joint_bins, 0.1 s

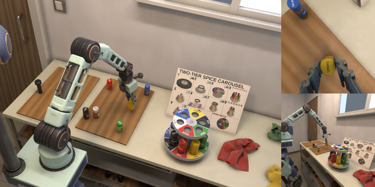R joints 5 42 -9 97 4 28 14, 597 -136 116, 21 -11 -97, -48 -88 0, 33. Torso joints 407. Base. Camera -556 -506 1302, 70 19 -68, 32 -94 6

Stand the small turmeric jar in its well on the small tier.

133 122 127 126 128 136 125 47 128 128 128 128
